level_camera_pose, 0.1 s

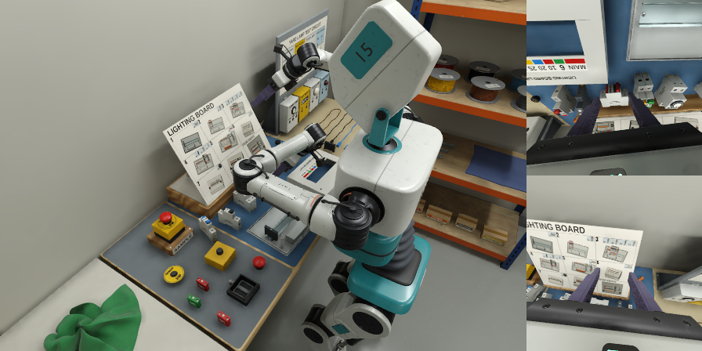R -21 608 1158, -61 74 28, 51 10 85, 66. L 46 844 1028, -43 84 32, -53 5 -85, 66. Base. Camera 926, -1 65 76, 100 2 0
R495652539439574528551510585066 L511711507457584532447505415066 B500500500

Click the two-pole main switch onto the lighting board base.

L510712509451581532445500416066
